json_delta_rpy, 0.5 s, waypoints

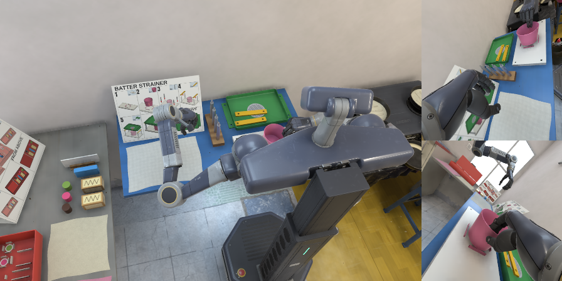R 365 -104 97, 11 50 -86, 2 86 50, 0, tips 16 41 123, 23 55 125, 7 52 125, -10 43 56, -22 42 51. L 393 372 253, 0 0 -100, -65 76 0, 36, tips 15 -21 124, 21 -72 125, 4 -72 125, -12 -73 122, -28 -75 109. Base. Camera -473 493 1442, 55 -14 -83, -22 -98 2

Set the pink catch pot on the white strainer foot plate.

{"right": {"position": {"x": 3.3, "y": 3.9, "z": -3.2}, "rotation": {"roll": -3.7, "pitch": 3.3, "yaw": 0.0}, "thumb": {"thumb_x": 3.8, "thumb_y": 29.9, "thumb_z": -15.4}, "index": {"index_x": -2.3, "index_y": -13.5, "index_z": -6.1}, "middle": {"middle_x": -2.7, "middle_y": -17.9, "middle_z": -11.0}, "ring": {"ring_x": -0.1, "ring_y": 0.3, "ring_z": -0.4}, "little": {"little_x": 0.7, "little_y": -0.9, "little_z": 0.8}}, "left": {"position": {"x": 0.0, "y": 0.1, "z": 0.1}, "grip": 0.37, "thumb": {"thumb_x": 0.2, "thumb_y": -0.2, "thumb_z": 0.4}, "index": {"index_x": 0.0, "index_y": -0.2, "index_z": -0.1}, "middle": {"middle_x": 0.0, "middle_y": 0.1, "middle_z": -0.3}, "ring": {"ring_x": 0.0, "ring_y": 0.1, "ring_z": 0.0}, "little": {"little_x": 0.1, "little_y": 0.2, "little_z": 0.0}}, "base": {"forward": -0.2, "left": 0.2, "turn_left": 0.0}}
